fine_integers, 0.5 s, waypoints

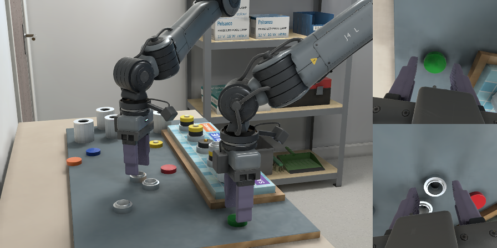R 320 22 52, 0 0 -100, -52 -85 0, 54. L 169 276 46, 0 0 -100, 0 -100 0, 54. Base. Camera 467 1106 474, -23 -93 -29, -97 24 -1
31986,2154,5236,30233,-8491,-7,5387,16873,27617,4615,-31380,12,25,5361,0,0,0

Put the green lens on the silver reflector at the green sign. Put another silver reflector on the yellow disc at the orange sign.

31879,2174,3407,30233,-8491,-7,5387,16930,27590,3318,-31369,16,22,5361,2,-7,-1
